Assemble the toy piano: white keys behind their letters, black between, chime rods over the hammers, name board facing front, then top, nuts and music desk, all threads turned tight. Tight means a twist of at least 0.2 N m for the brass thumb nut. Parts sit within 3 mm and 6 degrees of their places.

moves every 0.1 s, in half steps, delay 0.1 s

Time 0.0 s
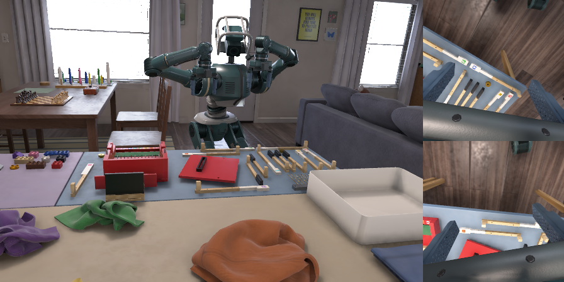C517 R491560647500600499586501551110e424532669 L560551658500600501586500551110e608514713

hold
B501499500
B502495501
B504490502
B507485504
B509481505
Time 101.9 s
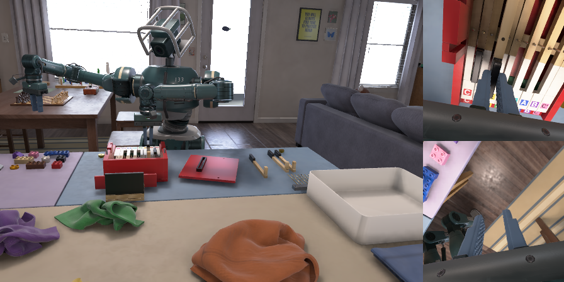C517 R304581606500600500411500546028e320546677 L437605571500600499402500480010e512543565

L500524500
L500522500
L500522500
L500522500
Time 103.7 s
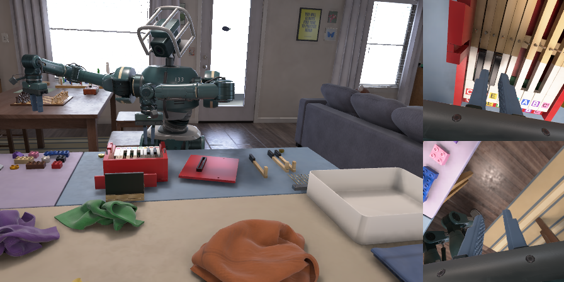C517 R304581606500600500411500546028e320546677 L440598570500600499402500480016e518539567

L616472502
L627498502
L629508506502502498500
L630514509
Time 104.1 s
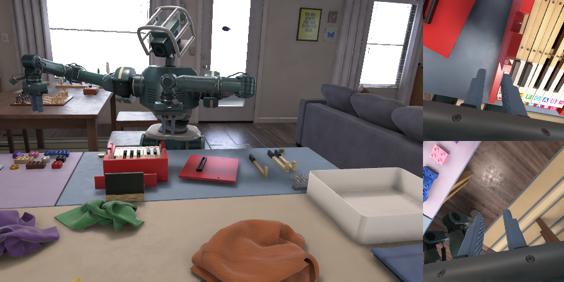C517 R305581606500600500411500546028e320546677 L464592571499600499402499480024e543540575

L629514514e618518583
L630514518e613518598
L628512520e603520610
L629512524
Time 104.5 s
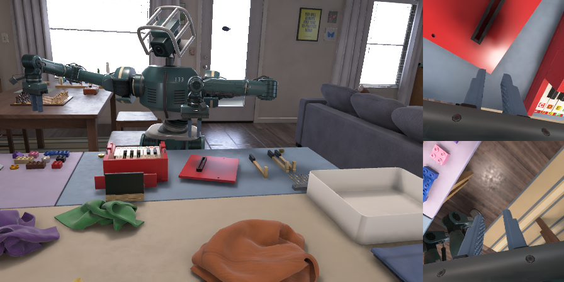C517 R305581606500600500411500546028e320545677 L491594573499600500402499481024e567544595

L627512526
L624510531
L625510533
L623510535
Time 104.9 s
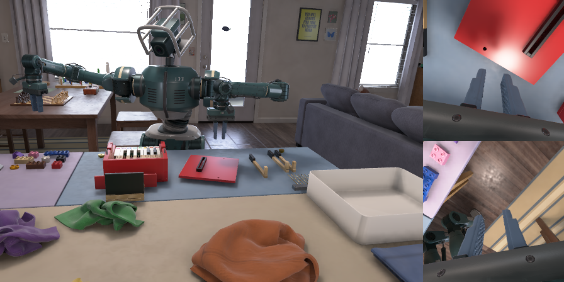C517 R304581606500600500411500546028e320545677 L520597580499600500402499481024e581550625

L626512541
L622510544502500498500e498526637
L623510546e487528625
L619510548
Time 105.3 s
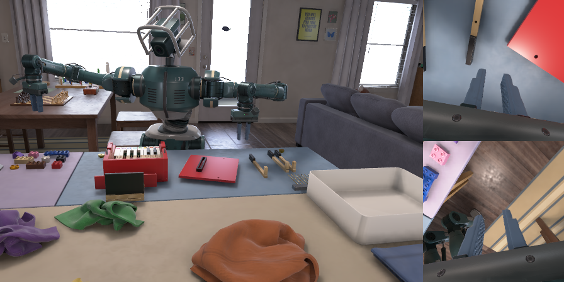C517 R304581606500600500411500546028e320545677 L543599587499600500402499481024e582555654

L618512551
L611520550
L600528544e474508564
L567544528e482510542
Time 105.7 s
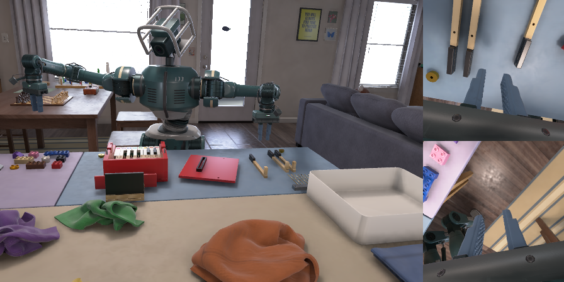C517 R304581606500600500411500546028e320545677 L567602597499600500402499481024e576558673

L533552512
L511536502
L502514500
L498500500500500498500
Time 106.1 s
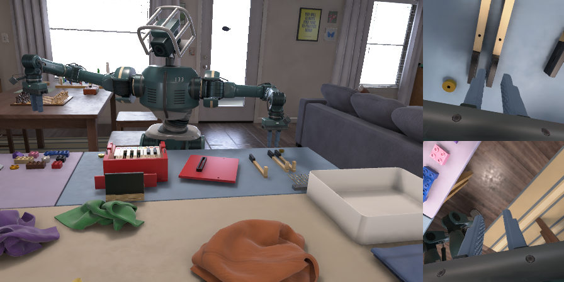C517 R305581606500600500411500546028e320545677 L574610600500600500402500481024e575558676

L498500498
hold
L500504500
L499518506
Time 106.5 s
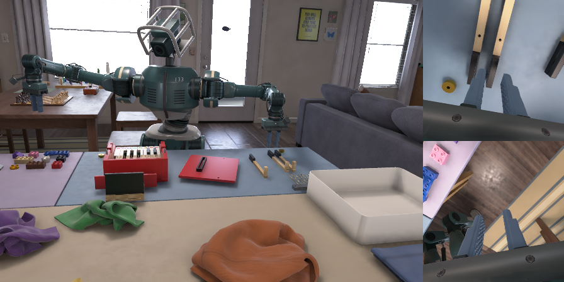C517 R304581606500600500411500546028e320545677 L573610600500600500402500481024e575558676

L498536511
L498542509
L498536502
L500522500
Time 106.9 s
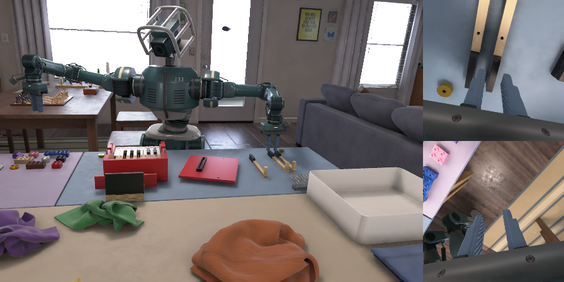C517 R304581606500600500411500546028e320545677 L573618602500600500402500481024e575557677

hold
hold
L500500500500500500476
Le500508498
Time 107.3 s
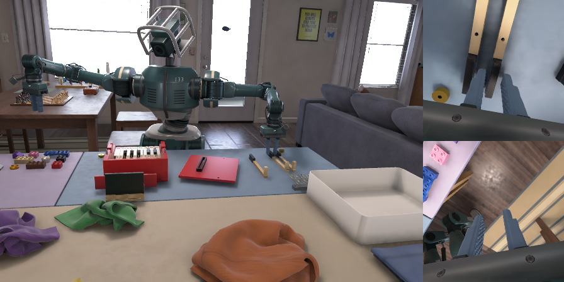C517 R304581606500600500411500546028e320545677 L573619602500600500402500481020e575557677

hold
hold
hold
hold
L496466499
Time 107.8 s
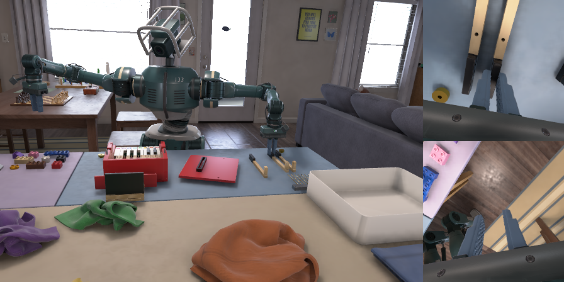C517 R304581606500600500411500546028e320546677 L573619602500600500402500481010e575558677

L487434494
L455422480
L422430466e523504451
L398450455
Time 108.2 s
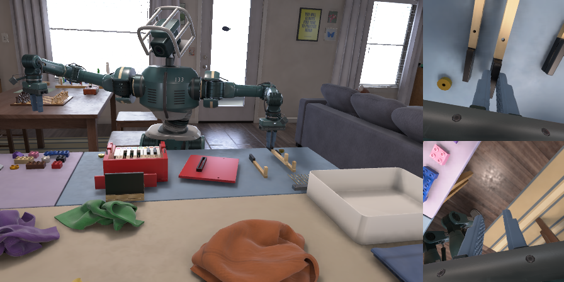C517 R305581606500600500411500546028e320546677 L564605598501600500402501481010e577558672

L386470449498500500500
L380482450
L378482450
L377482453
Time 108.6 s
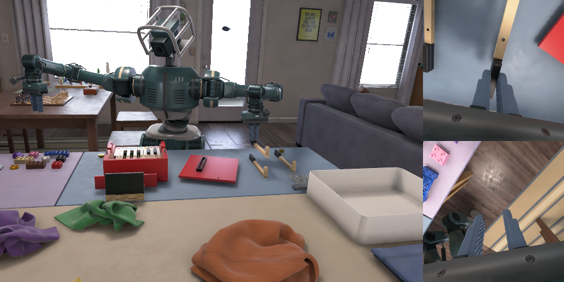C517 R304581606500600500411500546028e320545677 L543600589501600500402501481010e583554649

L375482455
L376482459498500502500
L374482461e463470348
L373480463e444464350
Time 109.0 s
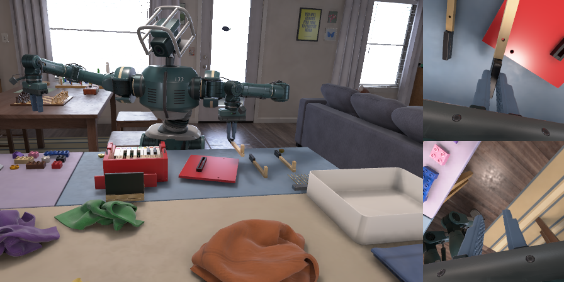C517 R305581606500600500411500546028e320545677 L517596580501600499402501481010e579548617

L373480465e428462357
L372480470498498502500e412464370
L370480472e402468382
L371480476e390468397
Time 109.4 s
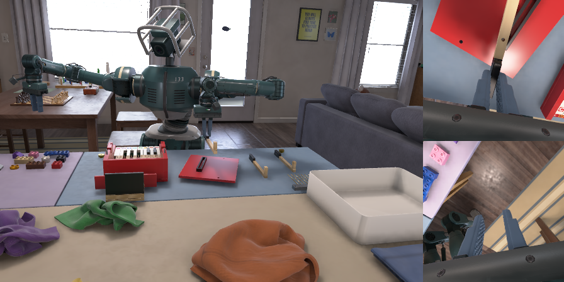C517 R305581606500600500411500546028e320545677 L491592574501600499402501480010e561541589

L371480478e385470412
L372480482
L369480485
L369478489
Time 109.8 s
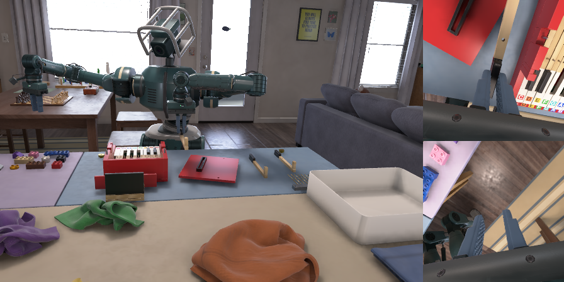C517 R305581606500600500411500546028e320546677 L464588570501600499402501480010e535535572

L372480492
L376492493
L383506494
L414530496
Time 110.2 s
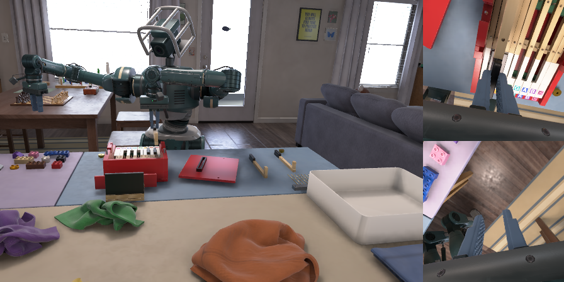C517 R304581606500600500411500546028e320546677 L437586569501600499402501480010e509533567

L446552496
L475562497
L489558496
L498538498
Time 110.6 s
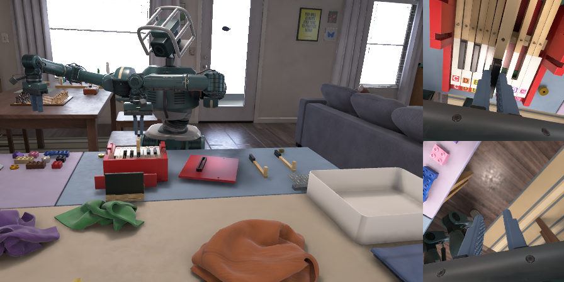C517 R305581606500600500411500546028e320546677 L427596568501600498402500480010e502538566

hold
hold
hold
hold
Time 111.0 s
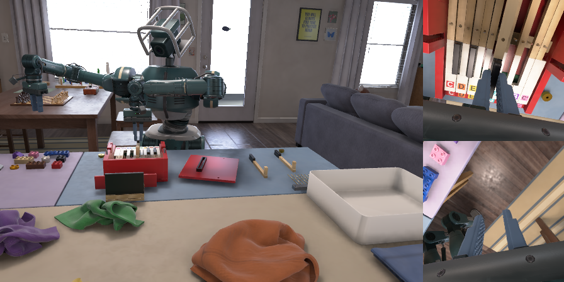C517 R304581606500600500411500546028e320546677 L427599568501600498402500480010e502539566

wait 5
L500504500502500502500
L500512500
L500520500
L500524502
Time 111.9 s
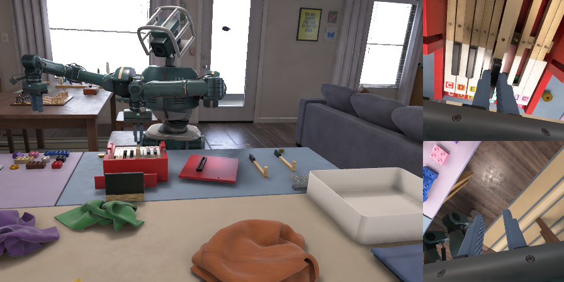C517 R304581606500600500411500546028e320546677 L427602568500600499402500480010e502541565

L500526502
L500526500
L500524498
L500524500
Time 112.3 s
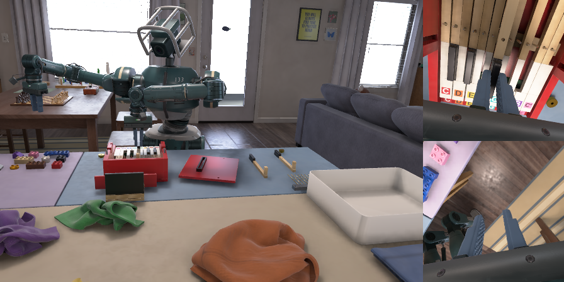C517 R304581606500600500411500546028e320546677 L427607568500600499402500480010e502543565

L500524500
L500524500
L500520500
L500514500
